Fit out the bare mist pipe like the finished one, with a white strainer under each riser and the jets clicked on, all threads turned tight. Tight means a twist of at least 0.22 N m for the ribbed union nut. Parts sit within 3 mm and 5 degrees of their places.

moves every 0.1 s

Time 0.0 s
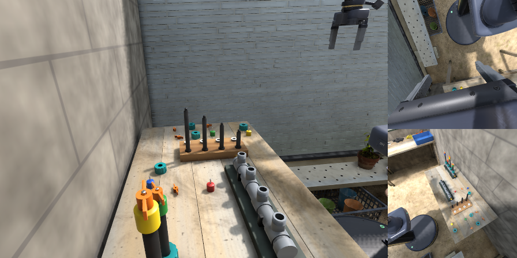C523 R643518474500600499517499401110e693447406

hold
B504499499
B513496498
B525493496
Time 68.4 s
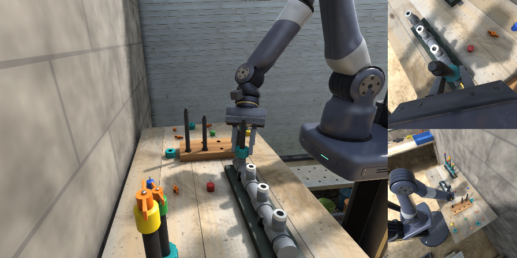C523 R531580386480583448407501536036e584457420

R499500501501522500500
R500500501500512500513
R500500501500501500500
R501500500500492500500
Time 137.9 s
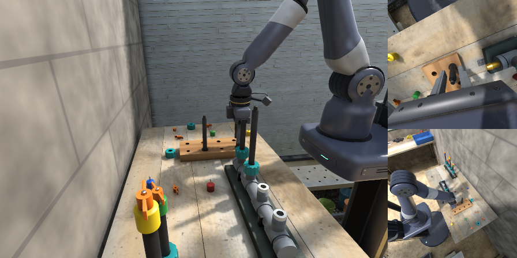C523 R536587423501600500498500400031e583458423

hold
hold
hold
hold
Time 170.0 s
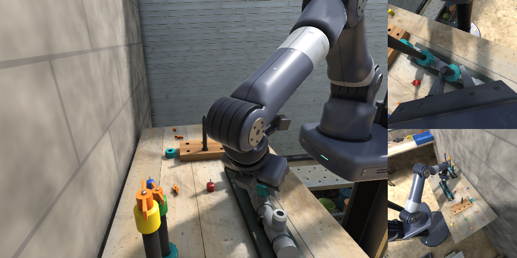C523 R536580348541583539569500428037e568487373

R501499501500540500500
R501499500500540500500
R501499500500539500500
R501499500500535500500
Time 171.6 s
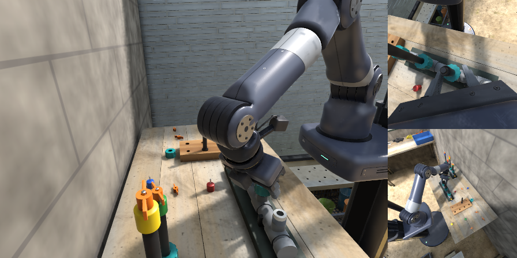C523 R536580349539583540572500430049e568488373

R499498502500450500500
R499499502500450500500
R499499501500450500500
R499499501500450500500
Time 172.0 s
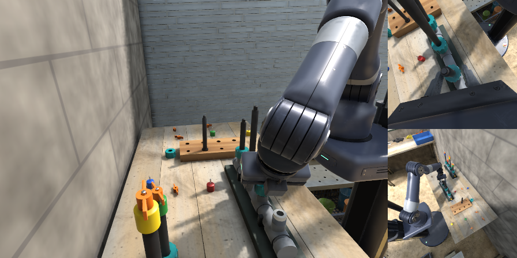C523 R535580349501583556600499499049e579481368

R499499500500450500500
R499499500500450500500
R499499500499450500500
R499499500499450500500
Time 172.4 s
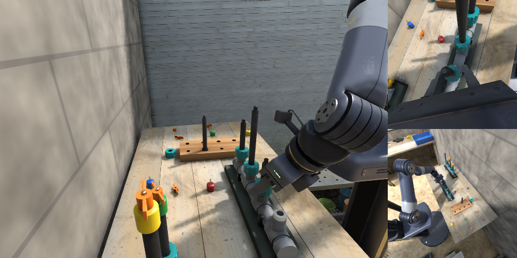C523 R534580349463583542574499567049e591470373

R500499499500452500500
R500499499500459500500
R500499499499467500500
R500500500499477500500
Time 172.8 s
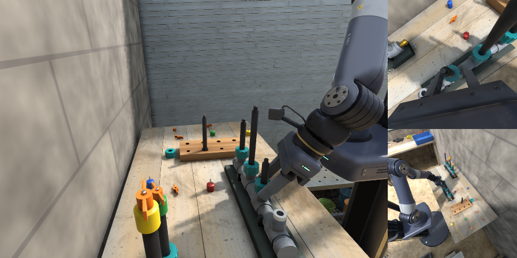C523 R534580348446583512520499598049e596462382

R501500500500486500500
R500499500500494500500
R500499501
hold
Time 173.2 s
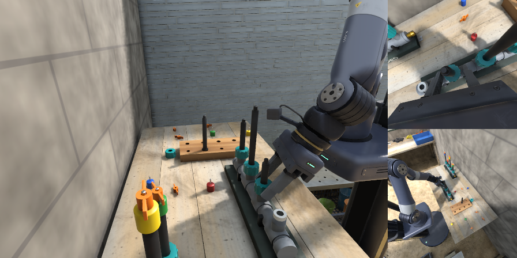C523 R534580348445583505507499600049e596461384

hold
R500500501500504500479
R500500501500509500500
R500499501499518500500
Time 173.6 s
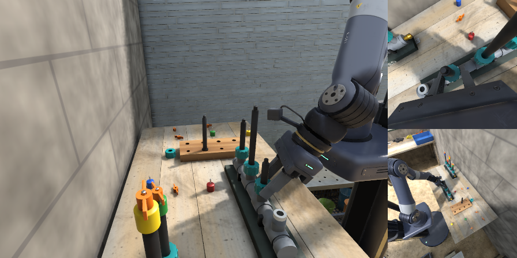C523 R534580348446583510517499599038e596462383

R500499502500526500500
R500499503500533500500
R500499503499538501500
R500499503500540501500
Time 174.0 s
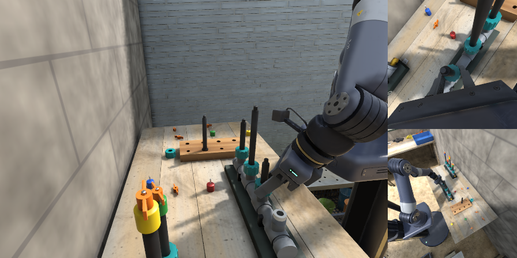C523 R534580348458583536563499578037e593467376

R501499503500540500500
R501499502500539501500
R501499502500539501500
R501499502500540500500
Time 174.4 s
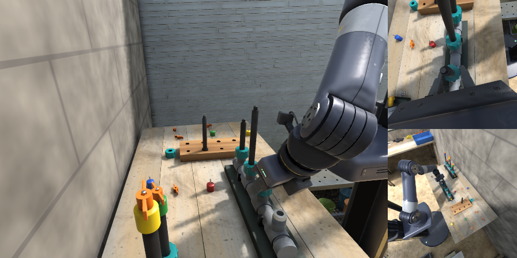C523 R535580349484583554596499530037e586476370

R501499502500540501500
R501499502500539501500
R501499502500539500500
R502499501500540500500
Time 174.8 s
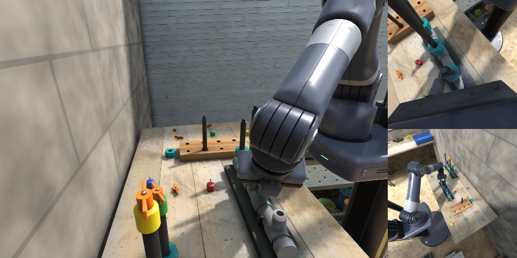C523 R535580349517583553596499471037e576484369

R501499501500539501500
R502499501500539500500
R501499501500540500500
R501499501500540500500
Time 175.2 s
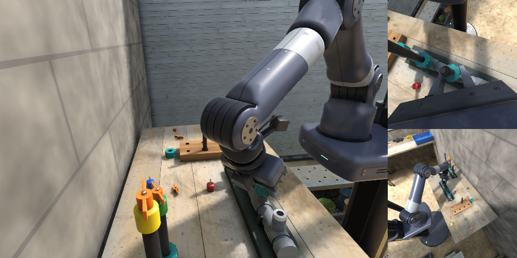C523 R536580348544583535563499422037e568488373

R501499500500540500500
R501499500500539500500
R501499500500538500500
R501499500500535500500
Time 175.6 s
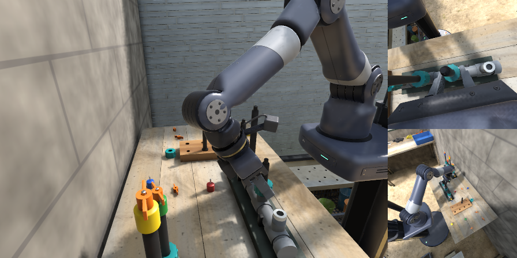C523 R536580348556583506511500401037e564485381

R500499500501531500500
R500499501501522500500
R500499501500512500512
R500499501500501500500
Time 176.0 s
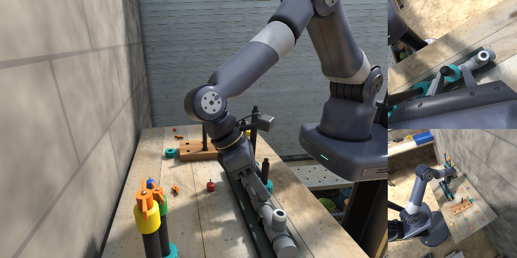C523 R536580348556583490483500401048e564482387

R501499502501492500500
R501499502501481500500
R501499502500471500500
R501499502500462500500
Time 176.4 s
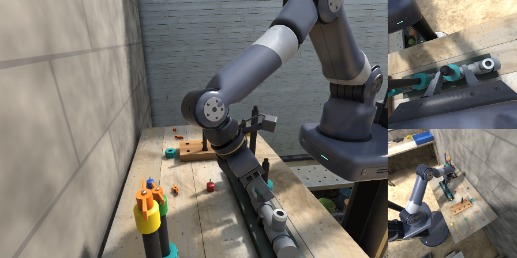C523 R536580348556583509517500401049e563485383

R501500503500455500500
R500499503500451500500
R499499503500450500500
R499499502500450500500
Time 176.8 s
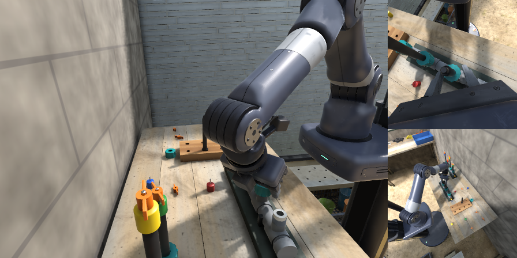C523 R535581349535583544578500438049e568488373

R499499502500450500500
R499499502500450500500
R499499501500450500500
R499499501499450500500
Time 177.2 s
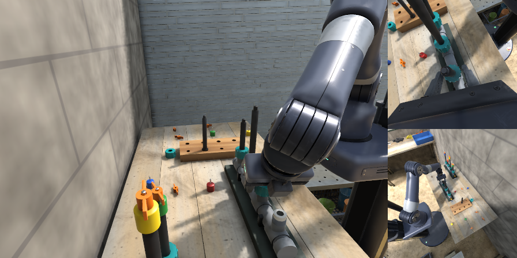C523 R535581349496583556600499509049e579481368

R499499500499450500500
R499499500500451500500
R499499500500451501500
R499499500500451500500
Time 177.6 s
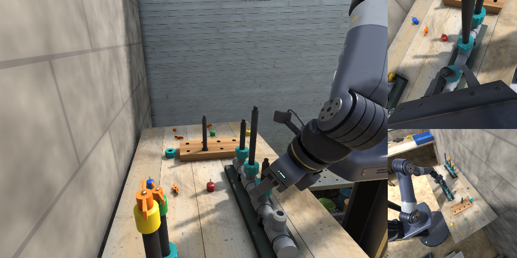C523 R534580349459583538567499574049e591470373

R500499499500452500500
R500499499499459500500
R501499499499467500500
R500499500500477500500
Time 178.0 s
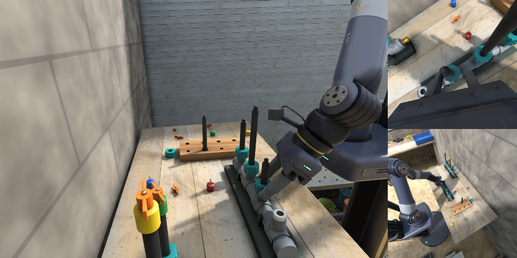C523 R534580348445583510516499599049e596462382

R500500500500487500479
R500500501499498500500
R500499501499507500500
R500499501500518500500
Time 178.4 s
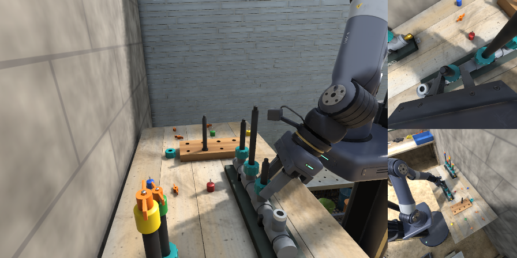C523 R534580348446583510517499599037e596462383

R500499502500527500500
R500499503500533500500
R500499503500538500500
R500499503500540500500
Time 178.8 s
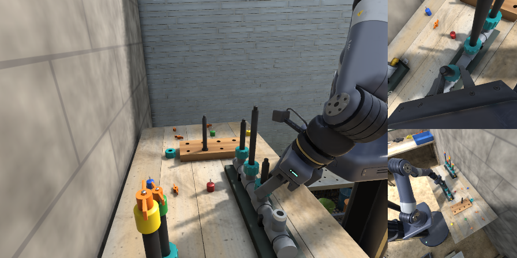C523 R534580348457583535562499578037e593467376

R501499503500540500500
R501499503500540500500
R501499502500540500500
R501499502500540500500
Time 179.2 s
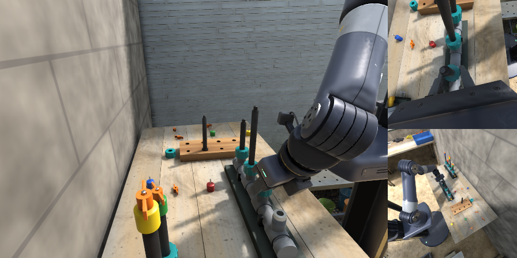C523 R535581349484583553595499530037e586476370

R501499502500540500500
R502499502500540500500
R502499502500540500500
R502499502500540500500
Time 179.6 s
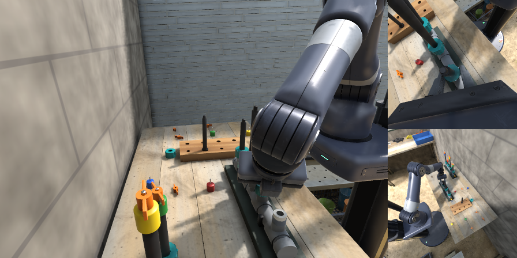C523 R535581349516583554596500472037e576484369

R502499501500540500500
R502499501500540500500
R502499501500540500500
R502499501500540500500
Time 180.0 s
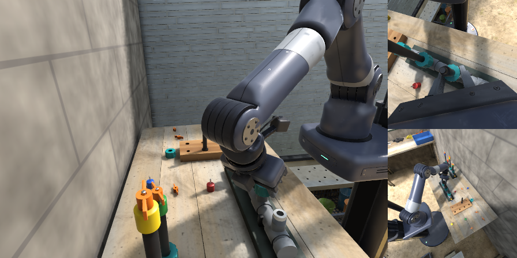C523 R536581348543583536564500423037e568488373

R501499500500540500500
R501499500500540500500
R501499500500539500500
R501499500500536500500
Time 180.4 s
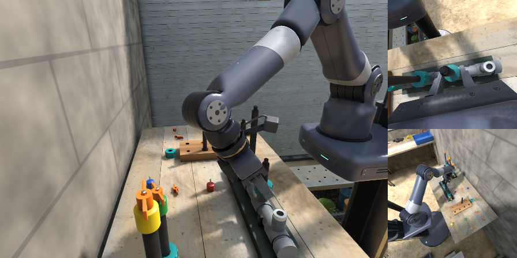C523 R536581348556583506511500401037e564485381

R501499500500530500500
R501499501500522500500
R501499501500514500500
hold
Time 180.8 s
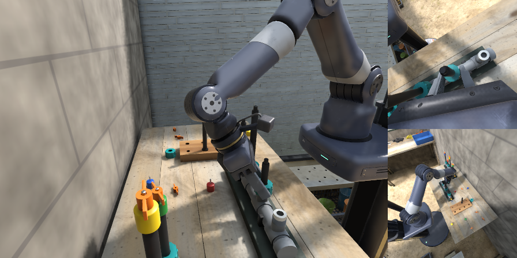C523 R536581348555583491482501402037e564482387

hold
R501499501500496500512
R501499502500490500500
R501499502500481500500
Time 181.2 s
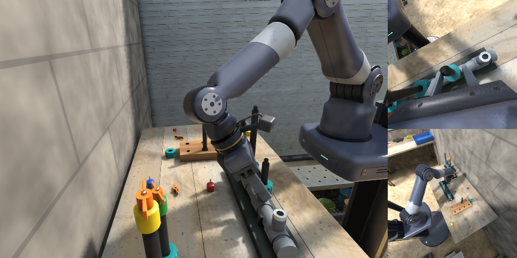C523 R536581348556583496492500400049e564482386

R501499502500472500500
R501499502500462500500
R500500502500455500500
R500500502500451500500
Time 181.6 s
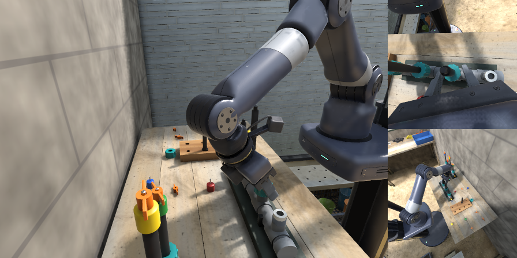C523 R536581348549583528549500413049e565487378

R500499503500450500500
R499498503500449500500
R499499502500450500500
R499499501500451500500
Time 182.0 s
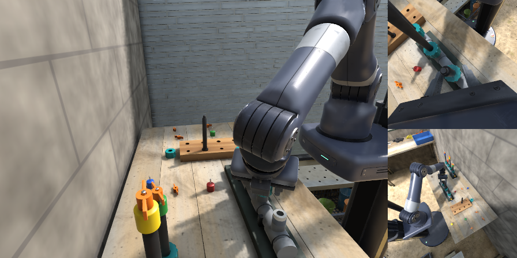C523 R535581349517583554596499471049e573486369

R499499501500450500500
R499499501500449500500
R499499501500449500500
R499499500500450500500
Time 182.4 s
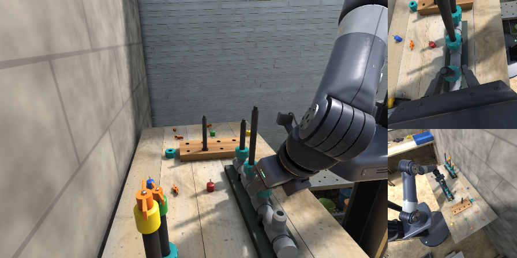C523 R534581349476583550589499545049e585476369

R499499500500450500500
R499499500499451500500
R500499499499453500500
R500499499500459500500
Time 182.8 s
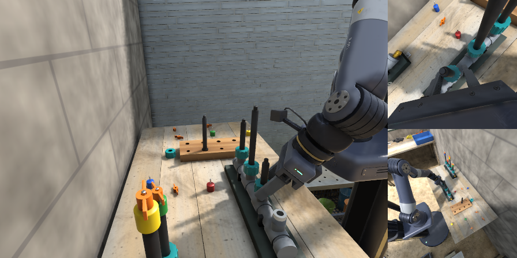C523 R534581348449583522538499593049e594465378

R500499499500467500500
R500500500499477500500
R501500500499487500479
R500499501500498500500
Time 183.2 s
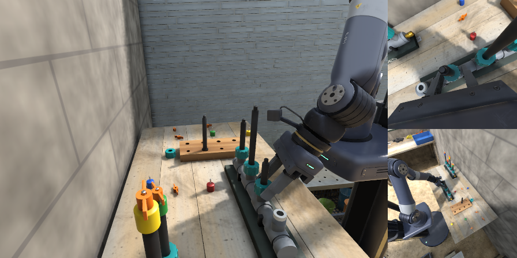C523 R534581348445583506509499600042e596462383

R500499501500507500500
R500499502500518500500
R500499502500527500500
R500499503500534500500
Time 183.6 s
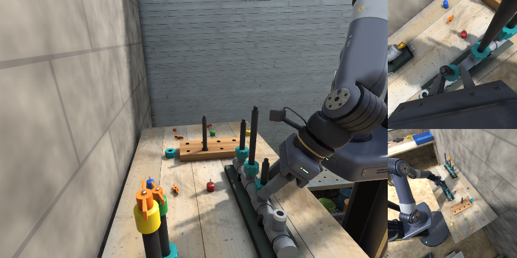C523 R534581348449583522538499593037e595464380

R500499503500539500500
R500499503500541500500
R500499503500541500500
R501499503500541500500
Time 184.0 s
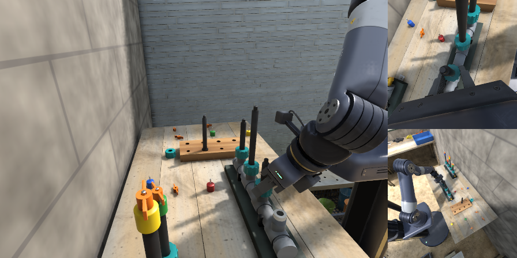C523 R534581349470583547584499555037e590471372

R501499503500541500500
R501500502500540500500
R501500502500540500500
R501500502500540500500
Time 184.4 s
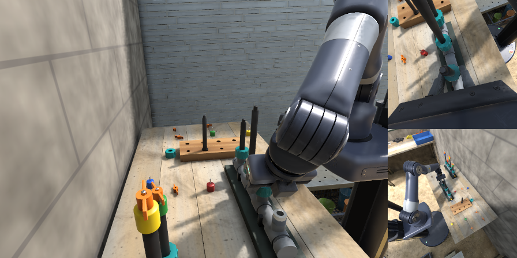C523 R535581349502583556600499498037e581480368

R501500502500541500500
R502500502500540500500
R502499501500540500500
R502500501500541500500
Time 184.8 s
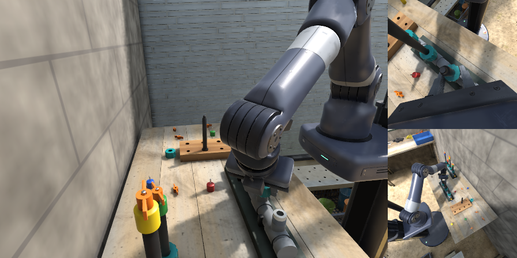C523 R536581349533583545581500442037e571487370

R502500501500540500500
R502500501500540500500
R501499501500539500500
R501499500500537500500
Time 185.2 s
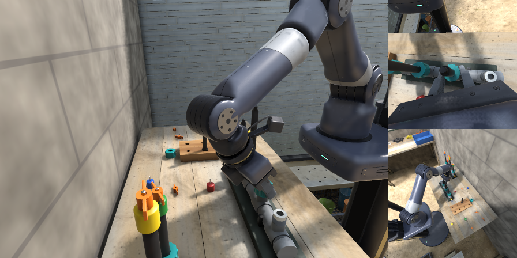C523 R536581348552583520537500407037e565487377

R501499500500533500500
R501499500500524500500
R500499501500489500500
hold
